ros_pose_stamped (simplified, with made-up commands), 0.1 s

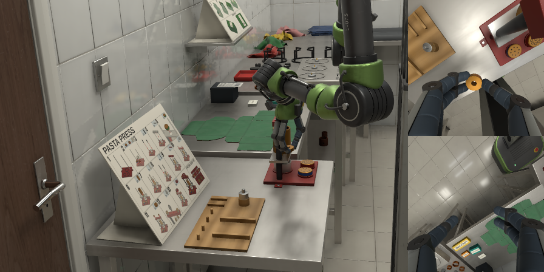R 61 -678 1110, 0 0 -100, 51 86 0, 64, tips 0 -41 145, 12 40 147, -12 40 147. L 238 -32 939, 0 -1 -100, -61 -80 1, 19, tips 0 17 144, 12 -19 146, -12 -20 146. Base. Camera 37 1556 1522, 26 -91 -32, -96 -26 -7
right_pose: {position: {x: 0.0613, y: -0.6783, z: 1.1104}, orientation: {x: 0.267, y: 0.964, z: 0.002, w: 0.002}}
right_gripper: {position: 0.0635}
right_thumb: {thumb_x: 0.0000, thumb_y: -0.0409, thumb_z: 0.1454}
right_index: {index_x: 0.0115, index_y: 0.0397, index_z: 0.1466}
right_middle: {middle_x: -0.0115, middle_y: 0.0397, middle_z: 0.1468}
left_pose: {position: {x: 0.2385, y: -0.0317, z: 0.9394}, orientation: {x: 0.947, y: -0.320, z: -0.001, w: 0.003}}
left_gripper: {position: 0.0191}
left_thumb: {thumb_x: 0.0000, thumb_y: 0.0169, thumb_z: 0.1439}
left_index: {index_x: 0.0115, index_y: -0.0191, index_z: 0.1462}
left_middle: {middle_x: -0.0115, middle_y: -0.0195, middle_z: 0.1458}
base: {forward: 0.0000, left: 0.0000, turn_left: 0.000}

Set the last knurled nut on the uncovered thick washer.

right_pose: {position: {x: 0.0615, y: -0.6785, z: 1.1103}, orientation: {x: 0.267, y: 0.964, z: 0.002, w: 0.001}}
right_gripper: {position: 0.0636}
right_thumb: {thumb_x: 0.0000, thumb_y: -0.0410, thumb_z: 0.1455}
right_index: {index_x: 0.0115, index_y: 0.0403, index_z: 0.1467}
right_middle: {middle_x: -0.0115, middle_y: 0.0402, middle_z: 0.1468}
left_pose: {position: {x: 0.2572, y: -0.0686, z: 0.9994}, orientation: {x: 0.991, y: -0.133, z: -0.001, w: 0.019}}
left_gripper: {position: 0.0041}
left_thumb: {thumb_x: 0.0000, thumb_y: -0.0089, thumb_z: 0.1310}
left_index: {index_x: 0.0115, index_y: 0.0046, index_z: 0.1361}
left_middle: {middle_x: -0.0115, middle_y: 0.0022, middle_z: 0.1369}
base: {forward: 0.0001, left: 0.0000, turn_left: 0.000}
